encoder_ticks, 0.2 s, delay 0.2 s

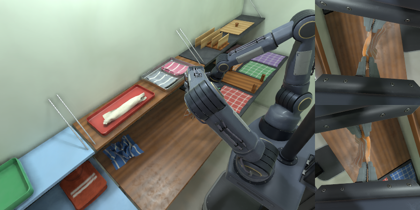R joints -60 27 -36 110 -8 39 -38, 435 -41 345, 29 9 -95, 89 -38 24, 3. L joints 6 32 40 102 -39 53 -58, 464 38 345, 18 -23 -96, -92 29 -25, 8. Torso joints 590. Base. Camera 50 659 1013, 55 -48 -69, -72 -69 -10
1371,2352,1639,3301,1955,2490,1619,3,2115,2408,2503,3208,1599,2653,1391,8,590,0,0,2048

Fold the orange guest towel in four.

1349,2298,1628,3278,1876,2488,1565,1,2070,2333,2488,3224,1554,2618,1554,5,590,0,0,2048
